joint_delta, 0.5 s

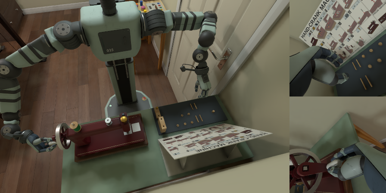R joints 66 74 63 64 -30 -60 26, 463 -392 127, 5 100 5, 75 -1 -66, 11, tips 13 26 104, 19 50 105, 6 50 105, -8 36 47. L joints 144 97 44 134 72 26 -47, 395 375 189, 2 0 -100, -99 -16 -2, 26, tips 13 -20 104, 20 -59 105, 5 -59 105, -8 -34 55. Torso joints 782. Base. Camera 750 -8 849, -52 13 -85, 24 97 0

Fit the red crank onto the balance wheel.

R534507468539520527480489t502518493i499490497m499493497r500500500 L500500500500500500500501t500500500i500499500m500500500r500500500 B500500500
